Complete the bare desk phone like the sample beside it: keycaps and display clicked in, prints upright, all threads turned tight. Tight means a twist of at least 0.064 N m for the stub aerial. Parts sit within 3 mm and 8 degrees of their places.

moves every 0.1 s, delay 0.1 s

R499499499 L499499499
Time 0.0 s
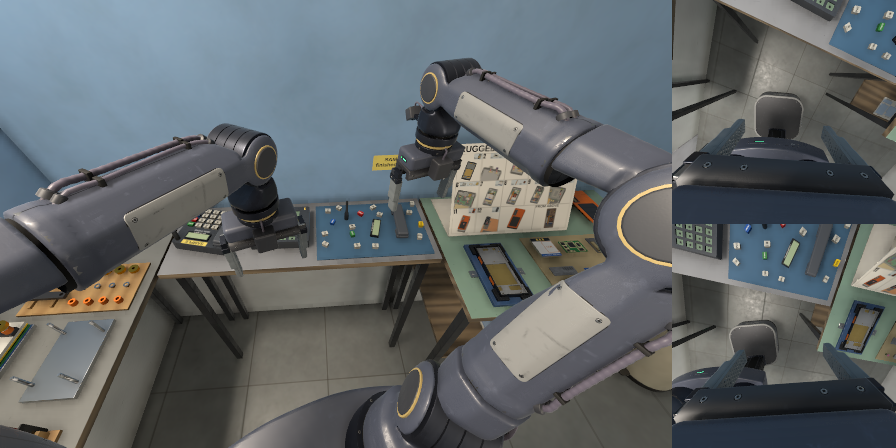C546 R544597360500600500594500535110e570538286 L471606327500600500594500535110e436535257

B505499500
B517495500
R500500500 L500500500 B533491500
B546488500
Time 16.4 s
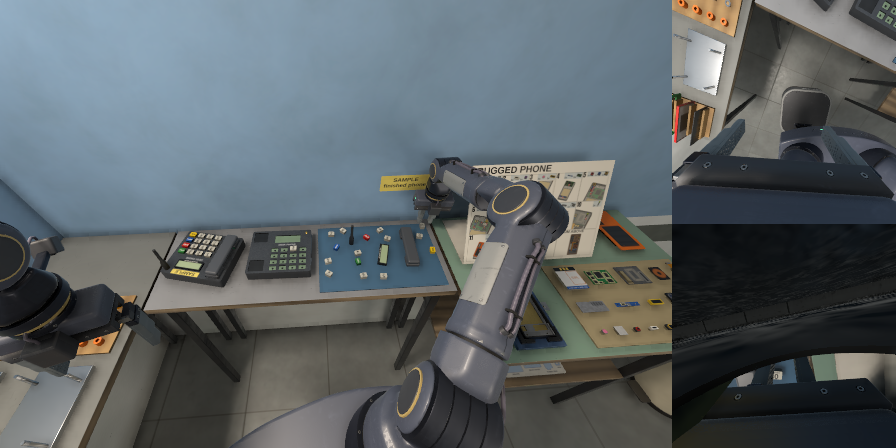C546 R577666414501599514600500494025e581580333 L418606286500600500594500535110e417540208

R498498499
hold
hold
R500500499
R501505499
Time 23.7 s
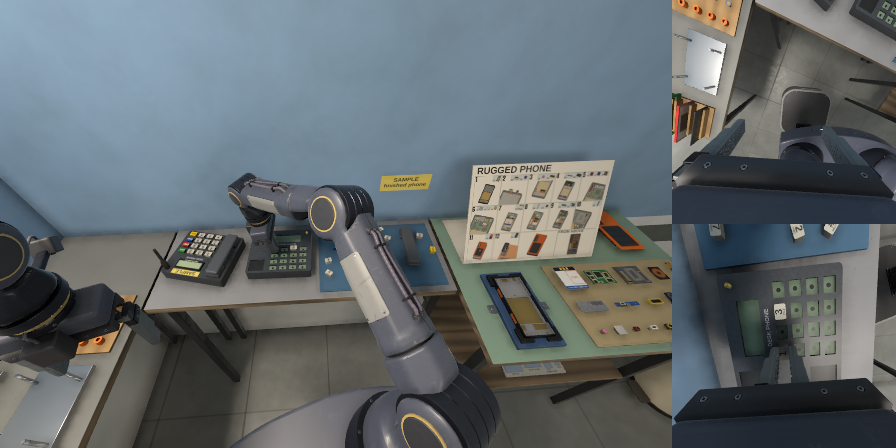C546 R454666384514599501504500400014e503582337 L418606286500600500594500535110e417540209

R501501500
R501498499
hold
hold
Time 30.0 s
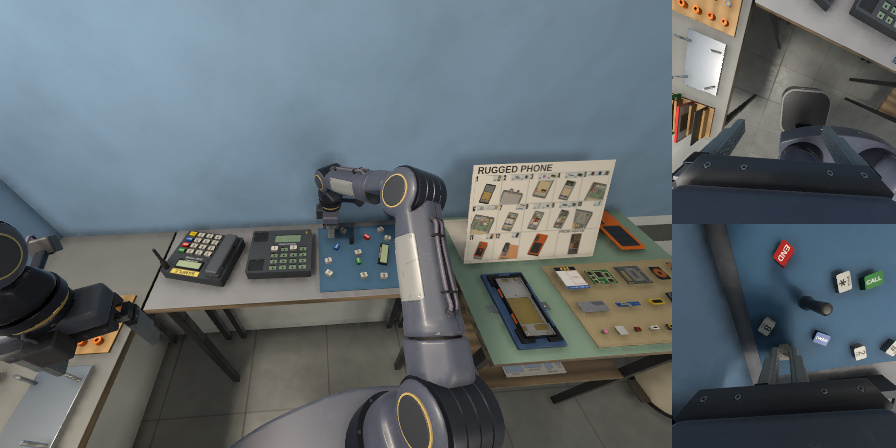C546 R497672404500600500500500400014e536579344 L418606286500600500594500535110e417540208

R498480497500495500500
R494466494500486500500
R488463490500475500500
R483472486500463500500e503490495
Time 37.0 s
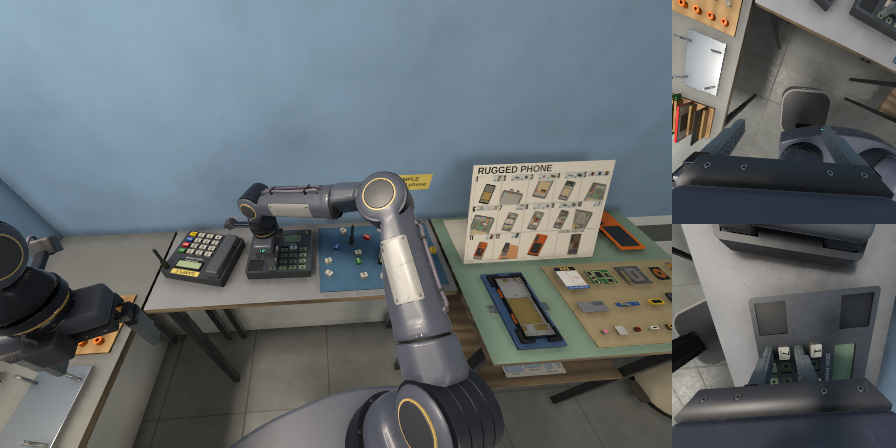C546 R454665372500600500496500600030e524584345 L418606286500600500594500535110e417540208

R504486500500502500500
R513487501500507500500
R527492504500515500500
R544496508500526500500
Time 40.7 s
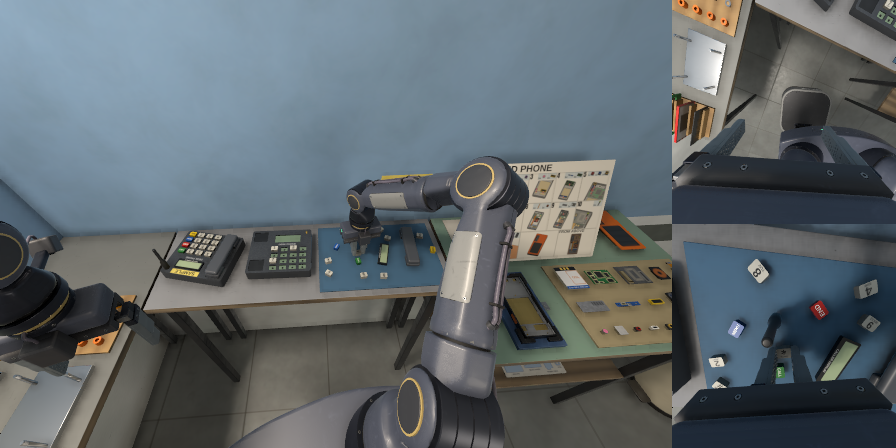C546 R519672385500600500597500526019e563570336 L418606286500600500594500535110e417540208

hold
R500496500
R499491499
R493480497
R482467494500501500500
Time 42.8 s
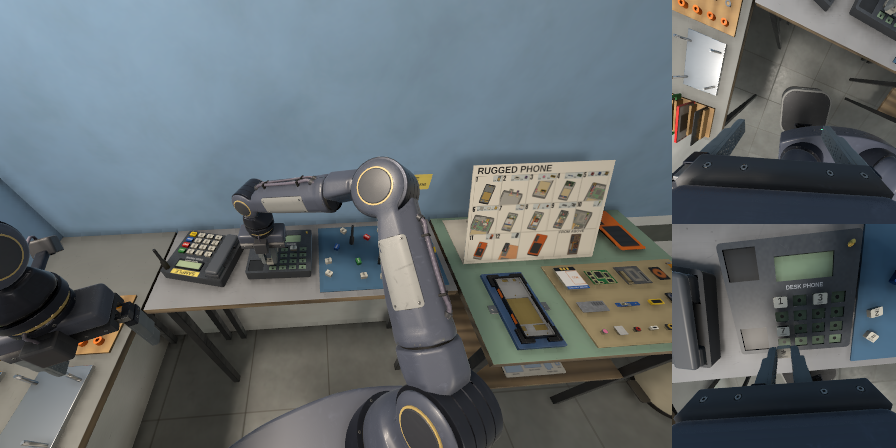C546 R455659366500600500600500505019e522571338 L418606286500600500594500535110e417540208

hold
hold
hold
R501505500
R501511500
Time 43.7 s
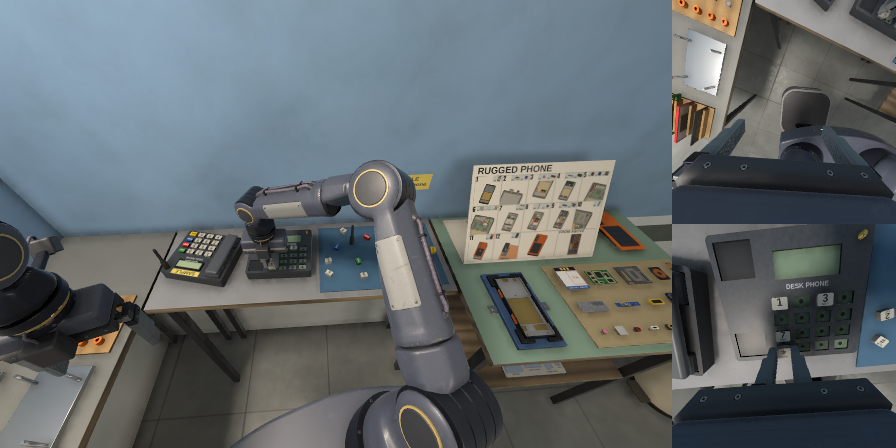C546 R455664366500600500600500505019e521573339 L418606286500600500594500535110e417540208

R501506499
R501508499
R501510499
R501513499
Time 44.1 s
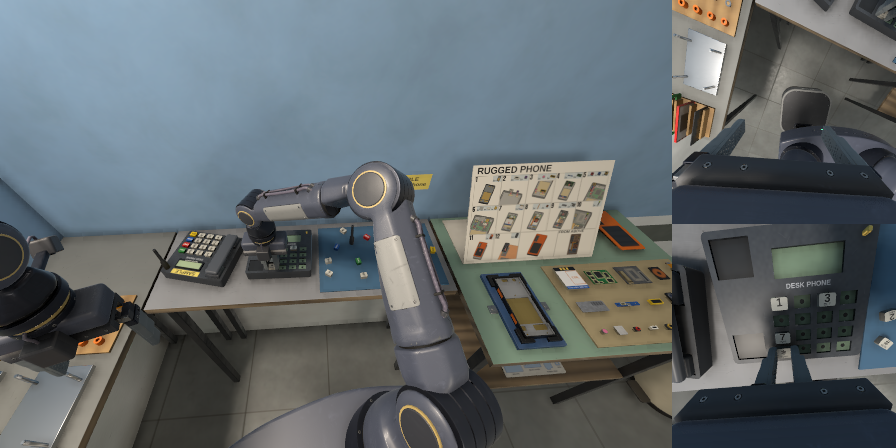C546 R454666367500600500600500505019e520574339 L418606286500600500594500535110e417540209

R501510499
R500506499
R501502499
R501499499
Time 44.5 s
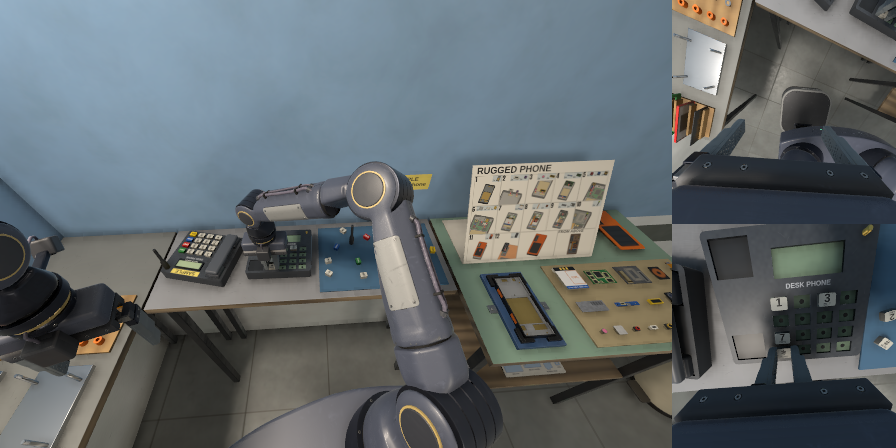C546 R455666367500600500600500505019e520573339 L418606286500600500594500535110e417540209

R500498499
hold
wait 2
R500498499500500500511
hold
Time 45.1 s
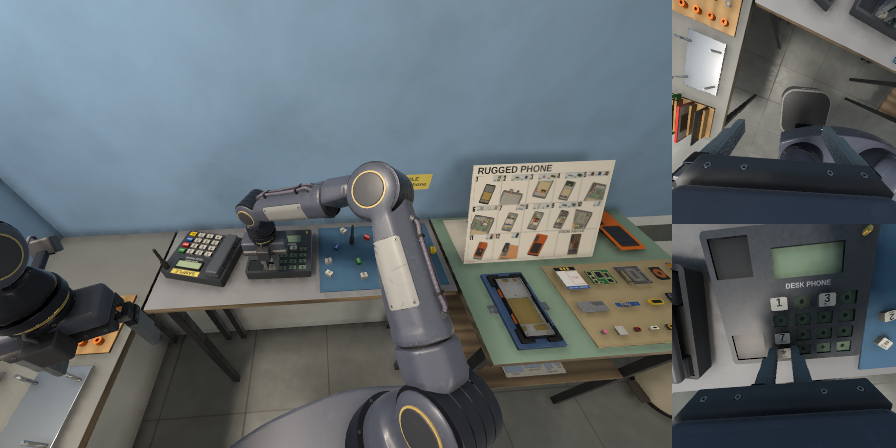C546 R455666366500600500600500505019e520573339 L418606286500600500594500535110e417540208

hold
hold
hold
hold
R502497500
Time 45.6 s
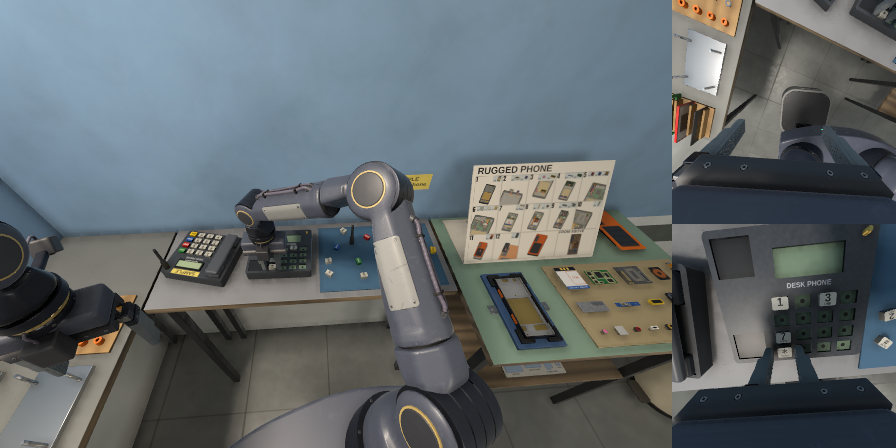C546 R454665366500600500600500505030e520573339 L418606286500600500594500535110e417540208

R502492500
R507480503500499500500
R517466508501497500500e519486496
R532461515501495500500e531483496
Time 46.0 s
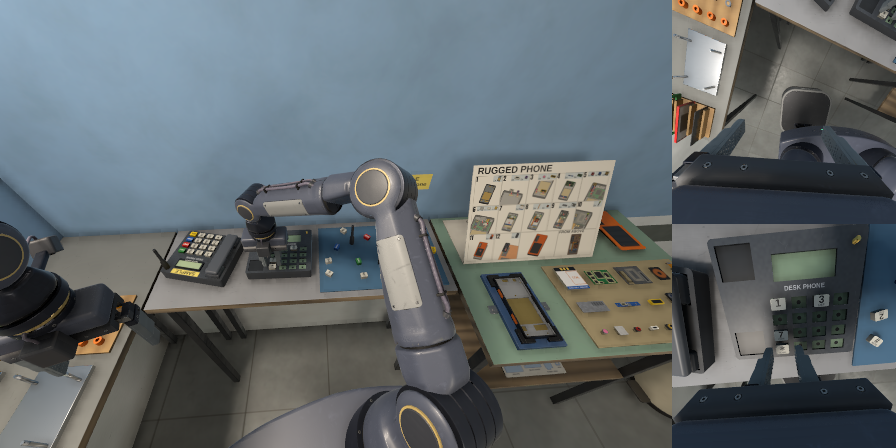C546 R458658368500600500600500507030e524570337 L418606286500600500594500535110e418540208

R547468522501492500500e539485496
R557480528501490500500e542490497
R560491530501490500500e542495498
R560498530501490500500
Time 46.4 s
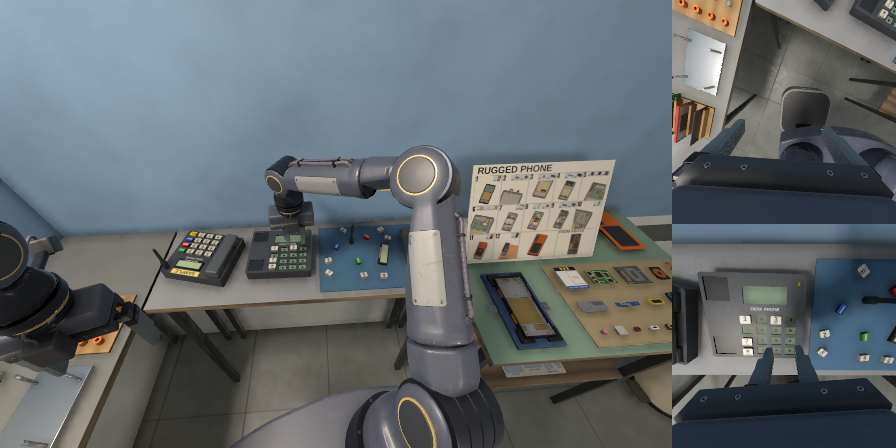C546 R479648379500600502598500519030e541565336 L418606286500600500594500535110e417540208

R561500531502489500500
R559500529502489501500
R559499529501490500500
R561499530501490500500e531508499
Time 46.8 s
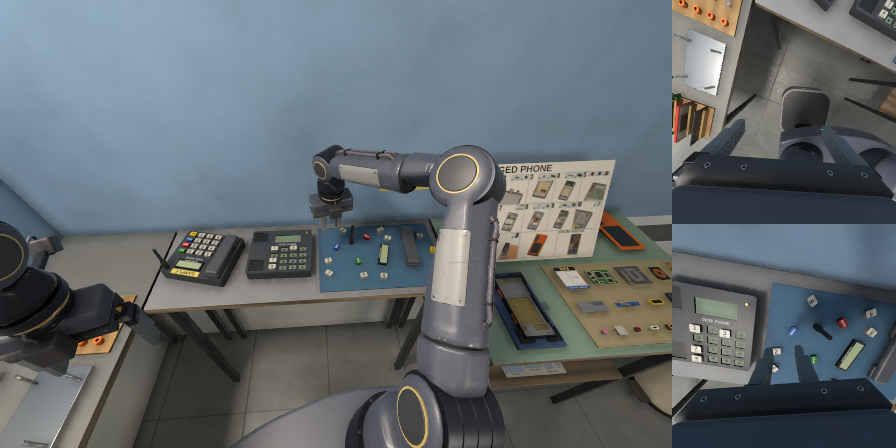C546 R504648392498600504594500534030e555565334 L418606286500600500594500535110e417540208

R560499530502490500500e530511500
R559501529502490500500
R556503528501490500500
R548510523501491501500
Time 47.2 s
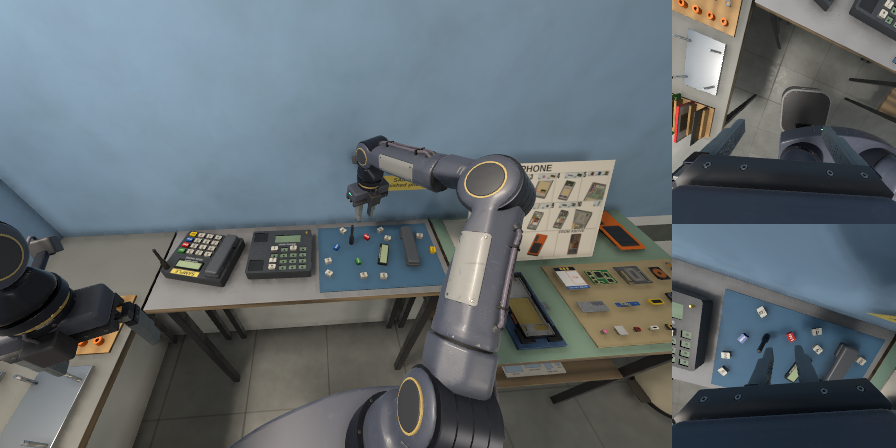C546 R529649404497600505588500548030e566570335 L418606286500600500594500535110e417540208

R535522517501494500500
R522531510501496500500
R508535504
R503530500
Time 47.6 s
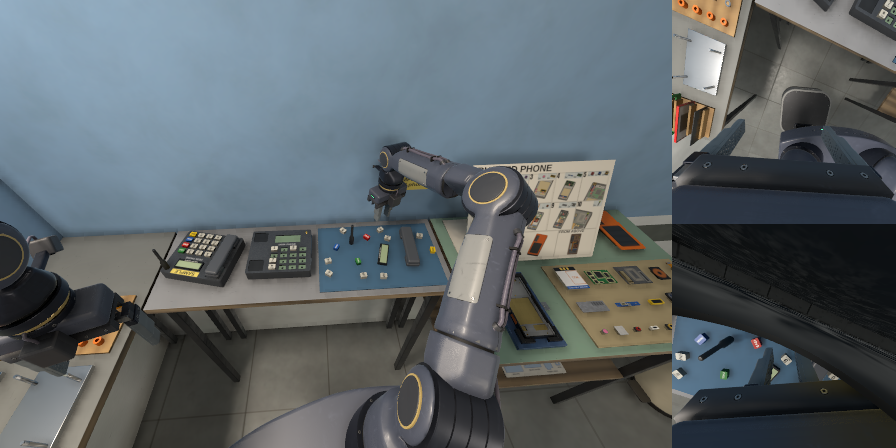C546 R539660410496600506585500553030e570577337 L418606286500600500594500535110e417540208

R500520499
R499507499
R499502499
hold
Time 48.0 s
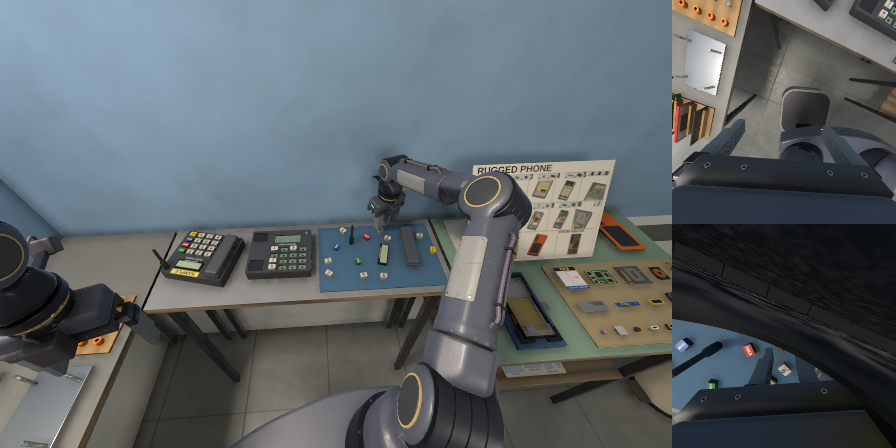C546 R539666410496600506585500553030e570580339 L418606286500600500594500535110e417540208

R500499499
hold
R500502499
R500508499
R501512499
R501512499
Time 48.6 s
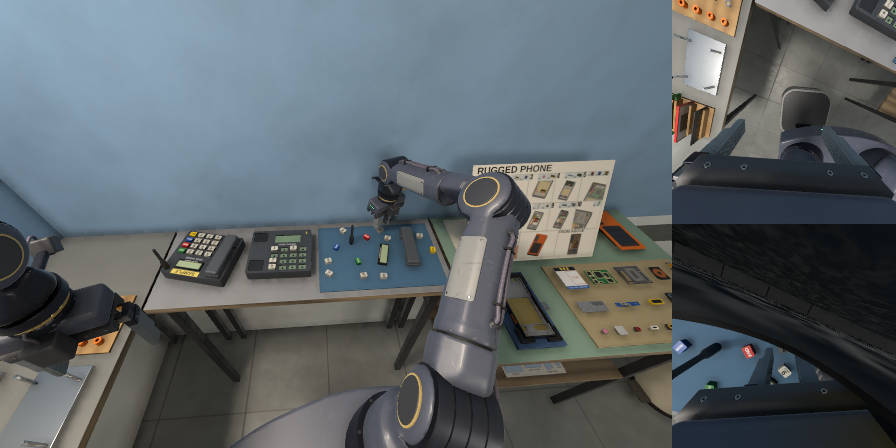C546 R539669410496600506585500553030e570581339 L418606286500600500594500535110e417540208

R500509499
R499505499
R500502499
R500500499
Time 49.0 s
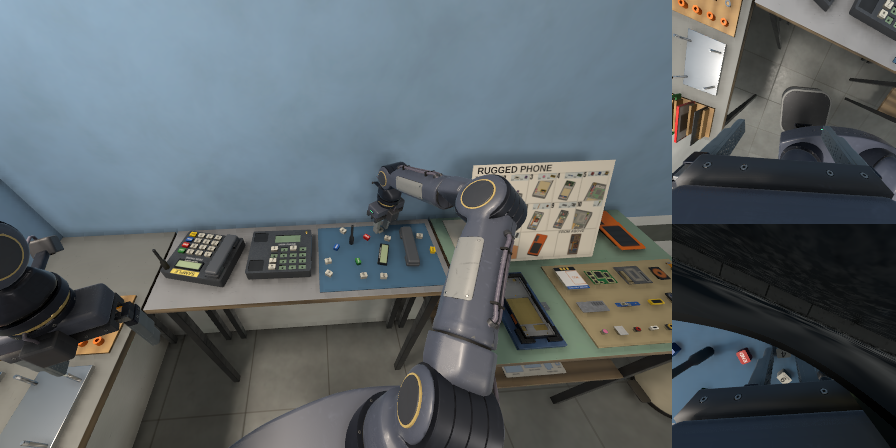C546 R539672410496600506585500553030e570582340 L418606286500600500594500535110e417540208

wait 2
R500499499500500500470
Re502503500
hold
R500499499
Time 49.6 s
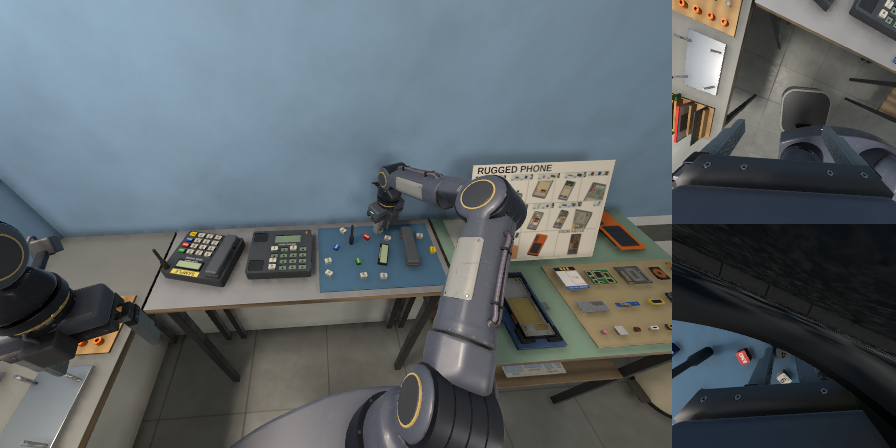C546 R539672410496600506585500553023e571583340 L418606286500600500594500535110e417540208

hold
hold
R500496499
R499490499500499500500
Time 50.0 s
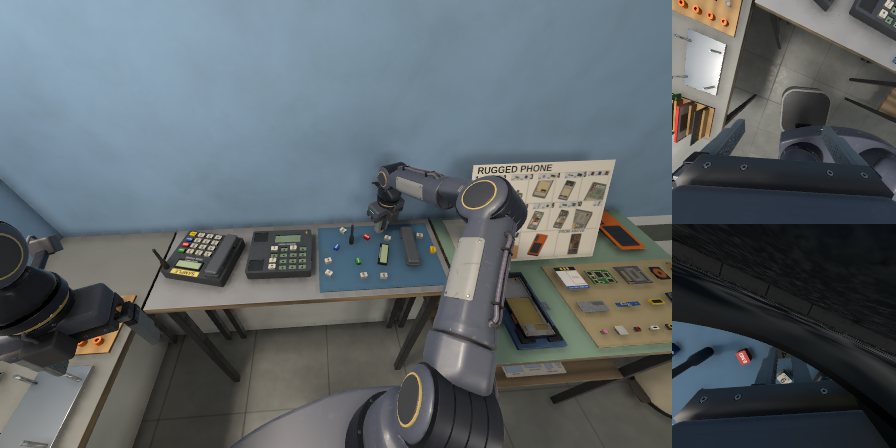C546 R539672410496600506585500553019e571583340 L418606286500600500594500535110e417540208

R492478496500493500500
R482463492501484500500
R467452487500472500500
R453448482500460500500
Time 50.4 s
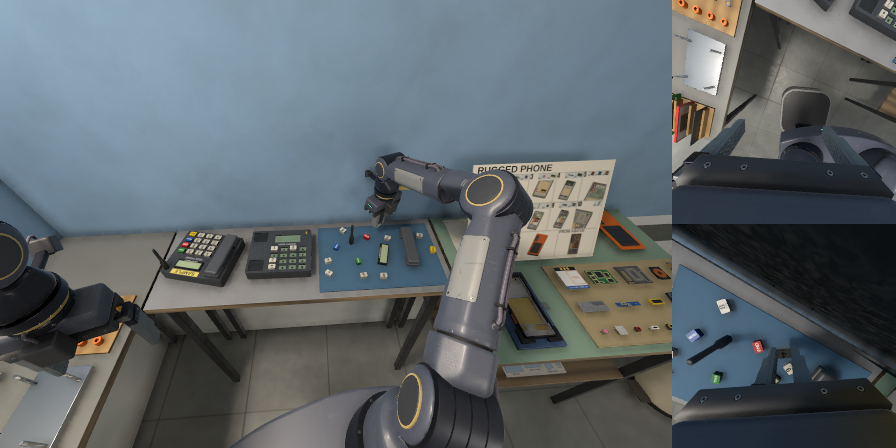C546 R532659407495600505571500570019e569576337 L418606286500600500594500535110e417540208

R443452478500451500500e485487499
R442462477500450500500e482495504
R442475477499449500500e478501508
R442489477500448500500e474506511
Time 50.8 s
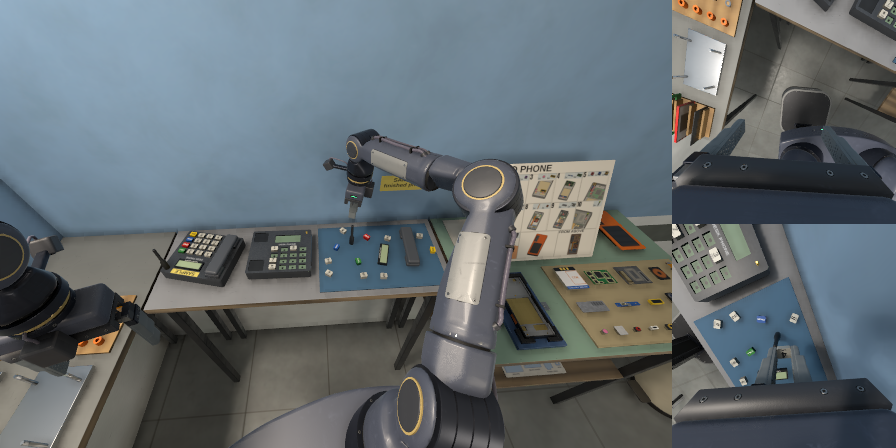C546 R508642398493600500507500600019e562573338 L418606286500600500594500535110e417540208

R440496476500447500500e471510513
R441499476500447500500e467513514
R441499477500447500500e463515513
R442500477500448501500
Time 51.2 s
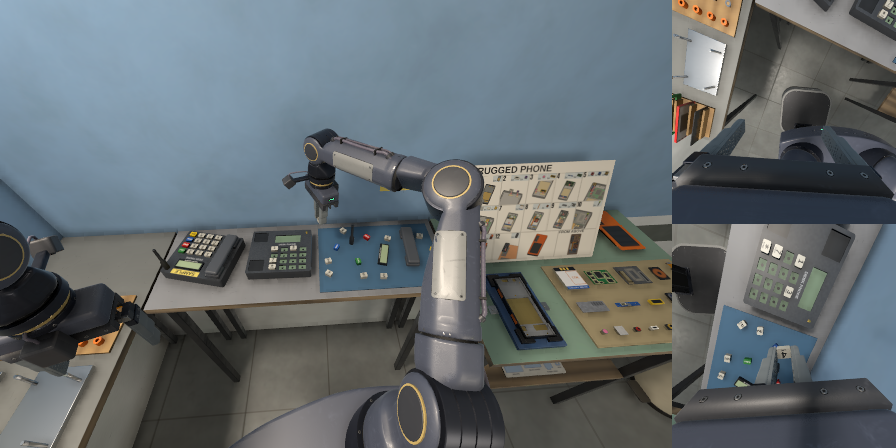C546 R484642389495600495436501577019e548577343 L418606286500600500594500535110e417540208

R442500477501448501500
R444501478501450501500
R449508480500454500500
R462518485500465500500
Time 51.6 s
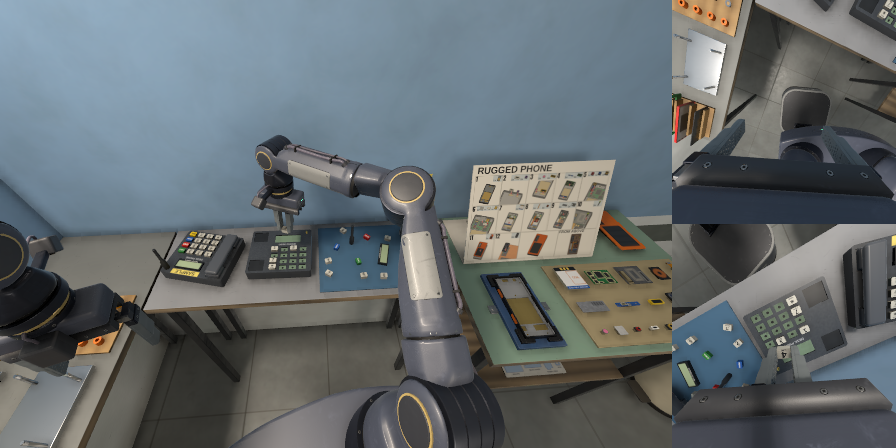C546 R461643380499600493401500516019e529583346 L418606286500600500594500535110e417540208

R476528490500478500500
R490535495501489501500e491521507
R499532498
R501521500
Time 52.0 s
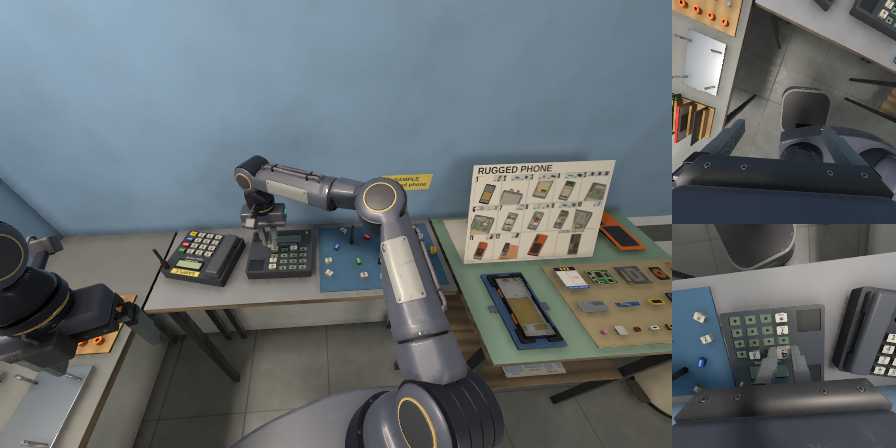C546 R454656377500600493400500495019e524590347 L418606286500600500594500535110e417540208

R501510500500500500500
R501503499
hold
hold
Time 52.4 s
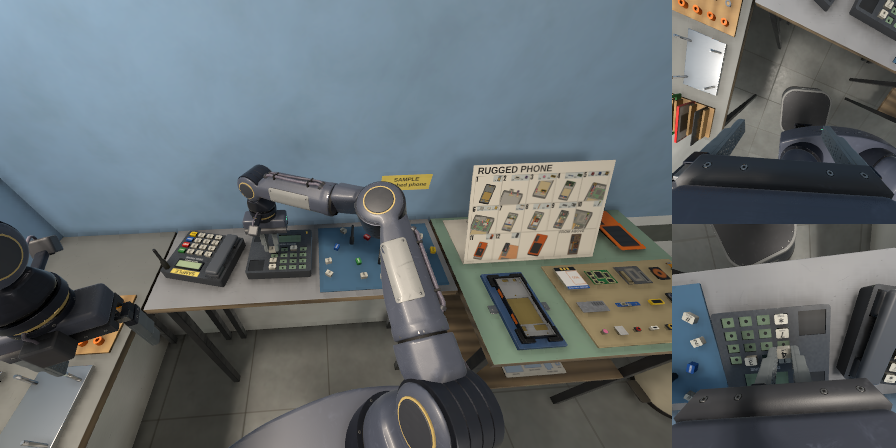C546 R454659377500600493400500495019e524592348 L418606286500600500594500535110e417540208

hold
hold
R501499500
R502499500
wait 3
R501506499
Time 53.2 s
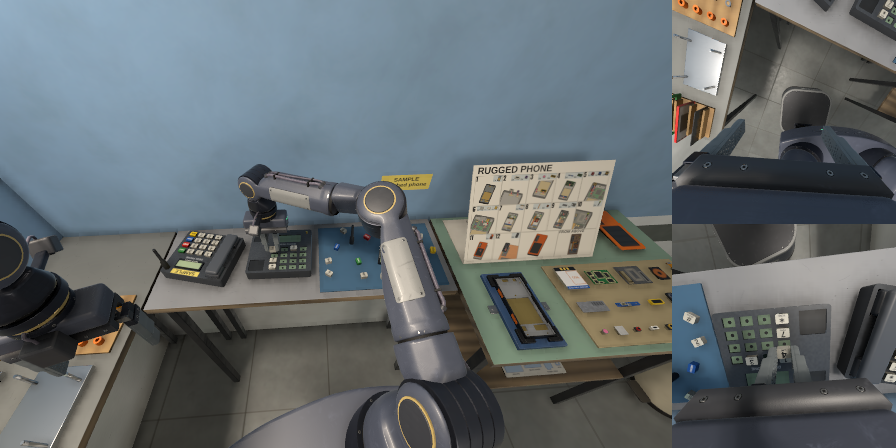C546 R454659378500600493400500495019e524592348 L418606286500600500594500535110e417540208

R501511499
R501512499
R500509499
R500507499
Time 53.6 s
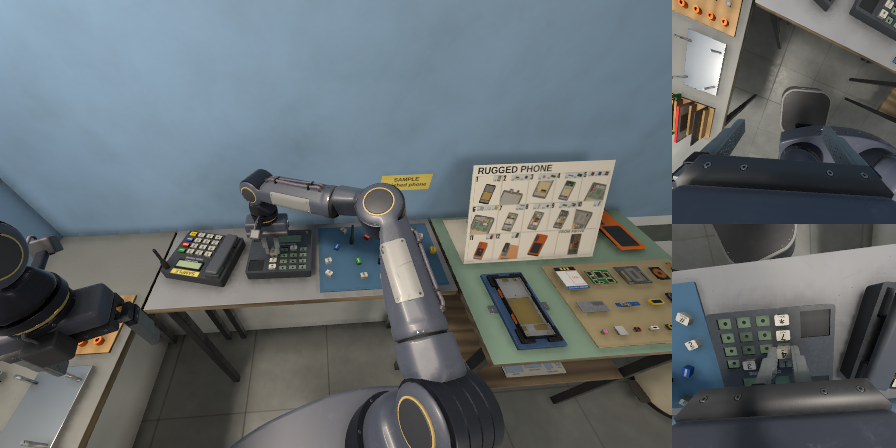C546 R454663378501600493400500495019e524593348 L418606286500600500594500535110e417540208

R501505499
R501503499
R501502499
hold
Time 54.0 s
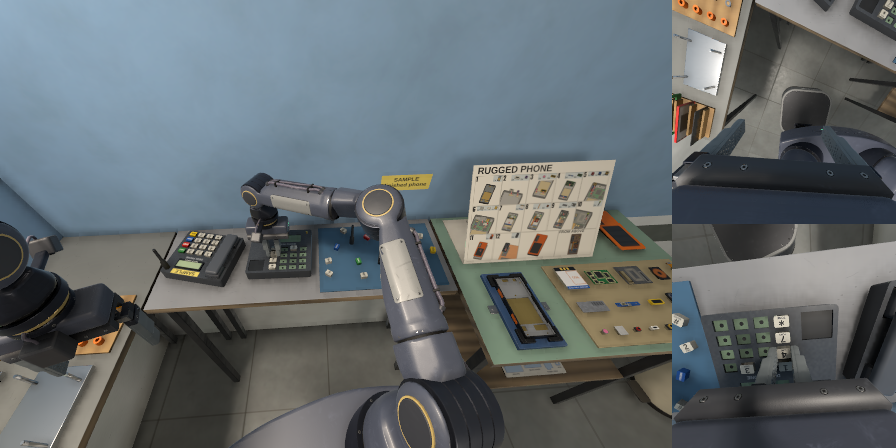C546 R454665378500600493400500495019e524594348 L418606286500600500594500535110e417540208

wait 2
R501503499
R501506499
R501510499
R501513499
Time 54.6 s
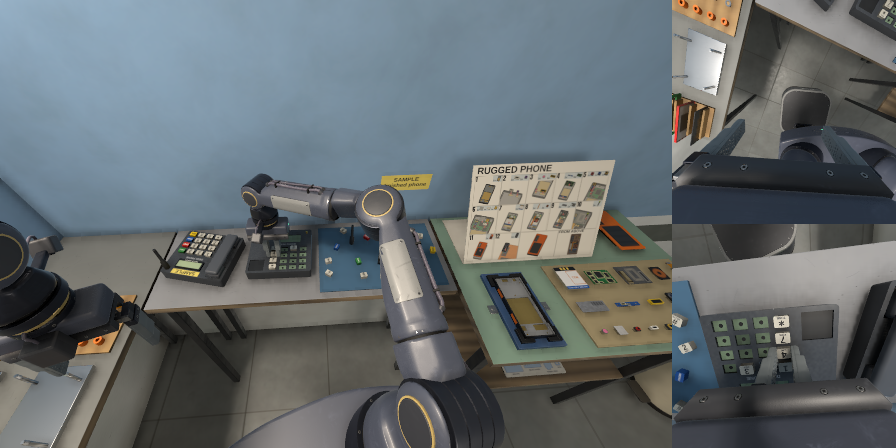C546 R454666378500600493400500495019e524595349 L418606286500600500594500535110e417540208

R501509499
R501506499
R501502499
R501499499
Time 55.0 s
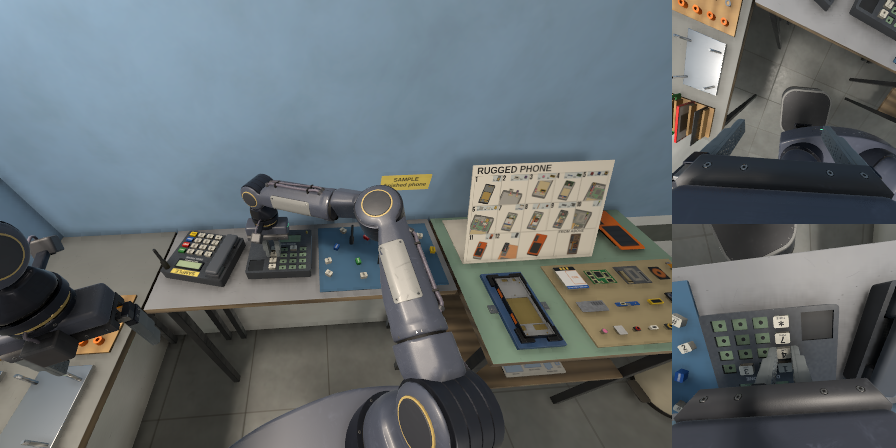C546 R454665378500600493400500495019e524594349 L418606286500600500594500535110e417540208

R501498499
hold
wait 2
R501498499500500500510
R501498499500500500507
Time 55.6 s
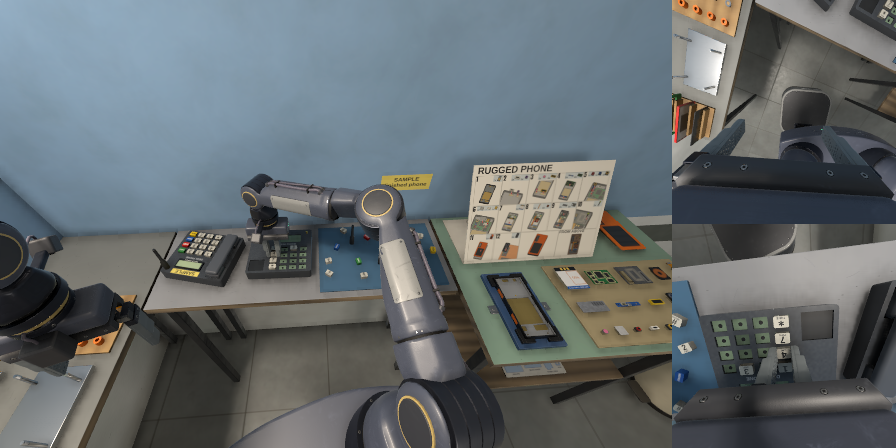C546 R454665377500600493400500495019e524594348 L418606286500600500594500535110e417540208

hold
hold
R501496500
R501491500
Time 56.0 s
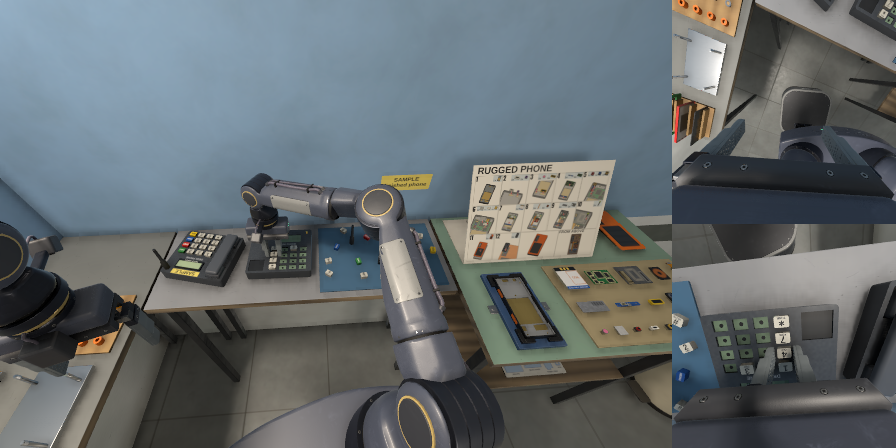C546 R454665378501600493400500495026e524594348 L418606286500600500594500535110e417540208

R507489501500502500500
R516490503501505500500
R532494508502509500500e529494503
R547497513502514500500
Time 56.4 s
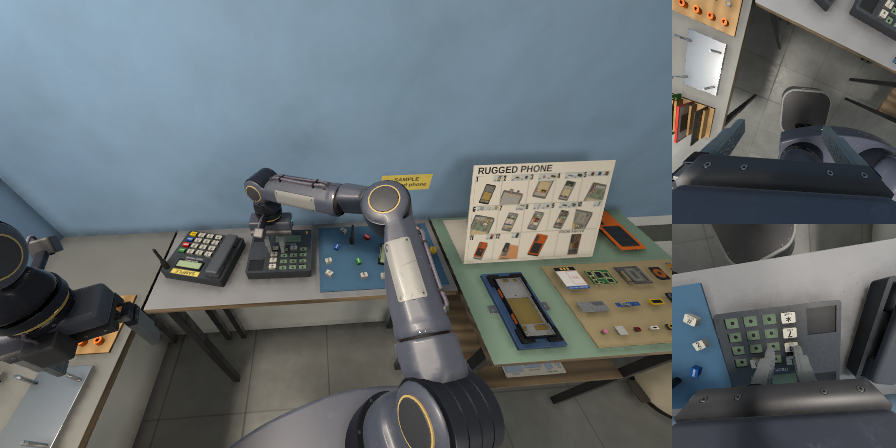C546 R461661379500600494400500502026e531591349 L418606286500600500594500535110e418540208

R558499516502517500500
R562499516502518500500
R563499516502517500500
R559499515502517499500e542492491
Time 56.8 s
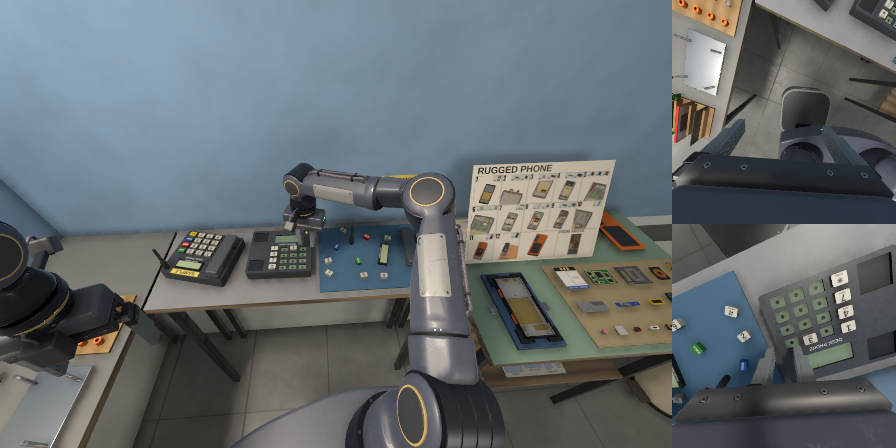C546 R485661386499600498404500526026e551585346 L418606286500600500594500535110e417540208

R550499513502514499500
R536499509502510499500
R521503505501506499500
R508508501
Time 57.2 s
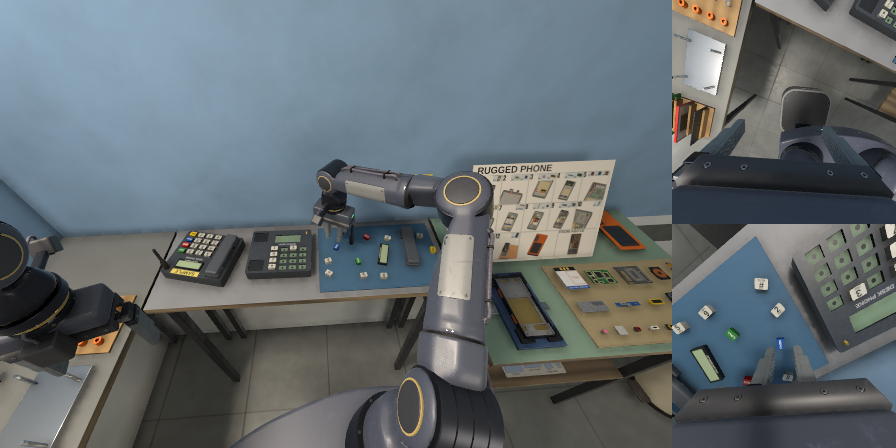C546 R501661391500600500409500542026e561583344 L418606286500600500594500535110e417540208

R502512499
R500512499
R500508500
R500503499
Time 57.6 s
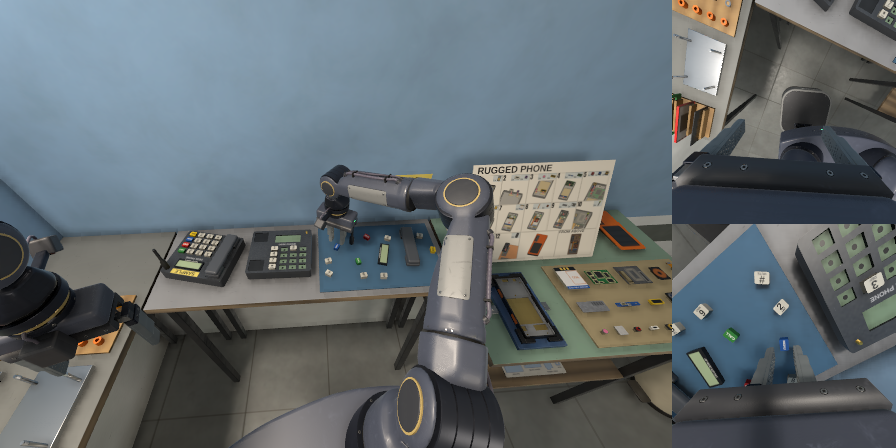C546 R502666391500600500409500542026e561585344 L418606286500600500594500535110e417540208

hold
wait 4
R499499499
hold
hold
